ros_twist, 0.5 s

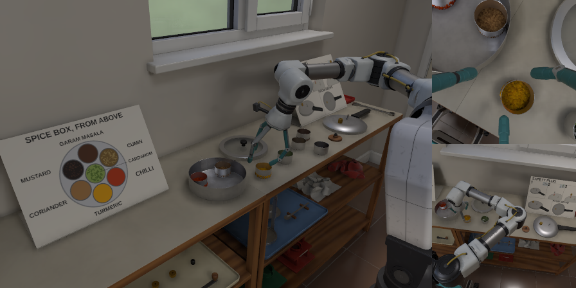R 543 -70 89, 33 12 -94, 3 -99 -11, 80, tips 0 -46 199, 40 23 199, -40 23 199. Base. Camera -109 709 656, 66 -59 -46, -66 -75 0

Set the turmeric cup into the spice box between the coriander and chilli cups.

twist: {linear: {x: -0.028, y: -0.052, z: -0.027}, angular: {x: 0.04, y: 0.15, z: -0.23}}
gripper: {position: 0.080}
thumb: {thumb_x: 0.000, thumb_y: 0.000, thumb_z: 0.000}
index: {index_x: 0.000, index_y: 0.000, index_z: 0.000}
middle: {middle_x: 0.000, middle_y: 0.000, middle_z: 0.000}
cmd_vel: {linear: {x: 0.000, y: 0.000}, angular: {z: 0.000}}
